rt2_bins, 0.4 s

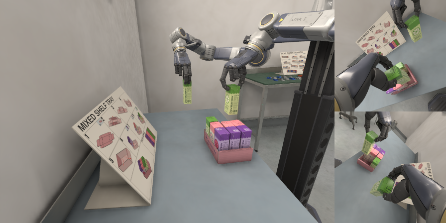R 498 -264 1142, 0 0 -100, 32 95 0, 43, tips 15 15 125, 24 73 125, 7 72 126, -11 43 56, -22 42 51. L 402 -54 1135, 0 0 -100, -95 32 -1, 34, tips 15 -21 124, 24 -70 126, 6 -70 126, -10 -42 56, -22 -41 51. Base. Camera 877 426 1293, -34 -87 -37, -92 39 -7

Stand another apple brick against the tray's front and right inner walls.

0 128 128 128 128 128 128 181 128 128 128 128 128 128 128 128 128 128 128 128 128 128 128 131 129 100 128 128 128 203 128 128 128 128 128 128 128 128 128 128 128 128 128 128 128 128 128 128
